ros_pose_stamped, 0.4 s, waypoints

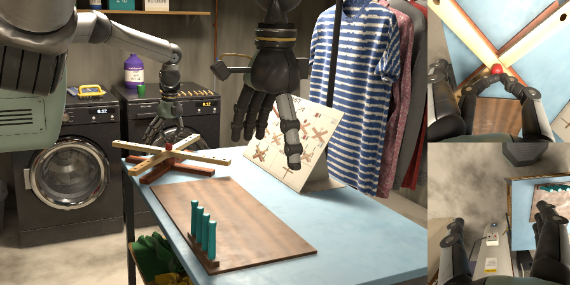R 413 -338 379, 0 0 -100, 0 100 0, 126, tips 0 -75 145, 23 74 147, 0 74 147, -23 74 147. L 529 599 113, 0 1 -100, 100 1 0, 0, tips 0 10 145, 23 -90 139, 0 -4 144, -23 -91 138. Base. Camera 81 -922 580, 36 89 -29, 93 -37 2
right_pose: {position: {x: 0.4132, y: -0.3381, z: 0.3789}, orientation: {x: 0.000, y: -1.000, z: -0.001, w: 0.000}}
right_gripper: {position: 0.1261}
right_thumb: {thumb_x: 0.0000, thumb_y: -0.0753, thumb_z: 0.1451}
right_index: {index_x: 0.0230, index_y: 0.0736, index_z: 0.1467}
right_middle: {middle_x: 0.0000, middle_y: 0.0736, middle_z: 0.1467}
right_ring: {ring_x: -0.0230, ring_y: 0.0736, ring_z: 0.1467}
left_pose: {position: {x: 0.5295, y: 0.5988, z: 0.1127}, orientation: {x: -0.703, y: -0.712, z: -0.002, w: 0.003}}
left_gripper: {position: 0.0000}
left_thumb: {thumb_x: 0.0000, thumb_y: 0.0096, thumb_z: 0.1448}
left_index: {index_x: 0.0230, index_y: -0.0901, index_z: 0.1386}
left_middle: {middle_x: 0.0000, middle_y: -0.0038, middle_z: 0.1440}
left_ring: {ring_x: -0.0230, ring_y: -0.0907, ring_z: 0.1383}
base: {forward: 0.0000, left: 0.0000, turn_left: 0.000}

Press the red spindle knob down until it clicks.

right_pose: {position: {x: 0.4143, y: -0.3377, z: 0.3788}, orientation: {x: 0.000, y: -1.000, z: 0.000, w: 0.001}}
left_pose: {position: {x: 0.5291, y: 0.5988, z: 0.0953}, orientation: {x: -0.703, y: -0.711, z: -0.001, w: 0.003}}
left_thumb: {thumb_x: 0.0000, thumb_y: 0.0029, thumb_z: 0.1417}
left_index: {index_x: 0.0230, index_y: -0.0911, index_z: 0.1375}
left_middle: {middle_x: 0.0000, middle_y: 0.0028, middle_z: 0.1418}
left_ring: {ring_x: -0.0230, ring_y: -0.0917, ring_z: 0.1373}
base: {forward: -0.0001, left: 0.0000, turn_left: 0.000}
